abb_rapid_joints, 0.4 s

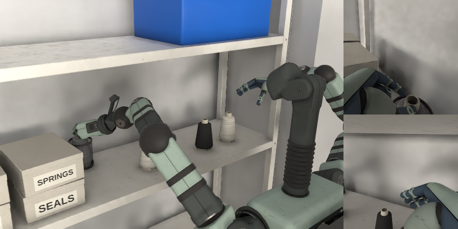R joints 149 69 92 101 69 -29 -19, 430 -236 227, 16 75 -64, 97 -1 22, 81, tips 13 -10 103, 18 89 104, 3 90 105, -11 90 102. L joints 143 18 38 71 61 6 52, 691 300 133, 81 -13 -57, -18 -98 -4, 9, tips 13 -27 105, 13 -61 105, 5 -37 53, -9 -36 47. Torso joints 769. Camera -401 748 599, 75 -57 -33, -60 -80 0
T_ROB_R: MoveAbsJ [148.7,69.3,92.3,100.6,68.5,-29.2,-18.6], vmax, fine, tool0;
T_ROB_R: g_MoveTo 80.6;
T_ROB_R: Set_thumb [12.5,-10.3,103.3];
T_ROB_R: Set_index [17.8,89.0,104.3];
T_ROB_R: Set_middle [3.3,89.6,105.3];
T_ROB_R: Set_ring [-10.6,89.9,102.2];
T_ROB_L: MoveAbsJ [143.2,17.7,37.8,71.0,61.1,5.9,51.8], vmax, fine, tool0;
T_ROB_L: g_MoveTo 9.1;
T_ROB_L: Set_thumb [13.4,-27.4,104.5];
T_ROB_L: Set_index [12.7,-60.8,105.1];
T_ROB_L: Set_middle [5.2,-37.5,52.7];
T_ROB_L: Set_ring [-8.7,-35.8,47.2];
Set_torso [769.4];

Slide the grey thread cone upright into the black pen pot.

T_ROB_R: MoveAbsJ [148.5,69.5,92.3,100.9,68.4,-29.1,-18.5], vmax, fine, tool0;
T_ROB_L: MoveAbsJ [154.9,23.2,41.7,83.1,69.6,5.0,52.4], vmax, fine, tool0;
T_ROB_L: g_MoveTo 34.0;
T_ROB_L: Set_thumb [12.8,-7.7,104.6];
T_ROB_L: Set_index [12.7,-75.4,105.1];
T_ROB_L: Set_middle [5.2,-37.0,57.8];
T_ROB_L: Set_ring [-8.6,-33.7,53.0];
Set_torso [770.7];
